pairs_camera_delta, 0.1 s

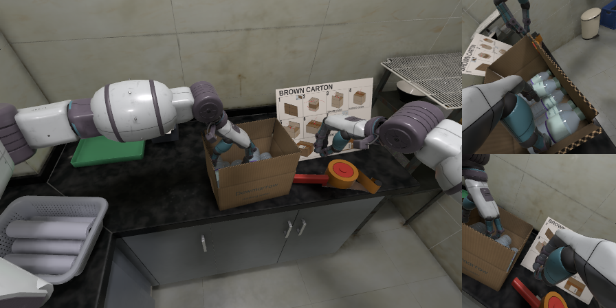R 282 -12 688, -14 59 79, -27 -79 54, 0, tips 20 52 152, 30 66 155, 5 65 154. L -7 27 764, -23 69 69, -93 5 -36, 94, tips 21 -7 153, 30 -112 155, 6 -131 152. Base. Head 20 46. Camera 700, 0 -70 -72

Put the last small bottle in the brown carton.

R: position x=-29 y=-36 z=+32 rotation rx=-5.5 ry=-6.7 rz=-1.9 thumb thumb_x=+0 thumb_y=+2 thumb_z=-1 index index_x=+0 index_y=-2 index_z=-1 | L: position x=+5 y=-36 z=-40 rotation rx=-1.0 ry=+0.3 rz=+0.4 grip=+25 thumb thumb_x=+1 thumb_y=+29 thumb_z=-5 index index_x=+0 index_y=-11 index_z=+0 middle middle_x=+0 middle_y=-1 middle_z=+1
